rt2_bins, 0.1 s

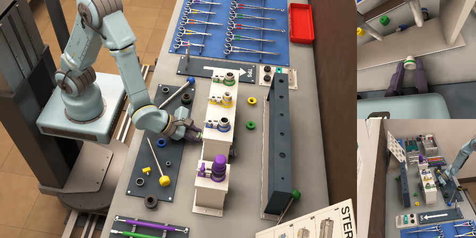R 533 -169 11, 83 8 -55, 2 -99 -13, 24. Base. Camera 606 -826 917, -12 62 -77, 98 19 0

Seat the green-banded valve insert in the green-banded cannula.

0 128 128 129 128 128 128 253 128 128 128
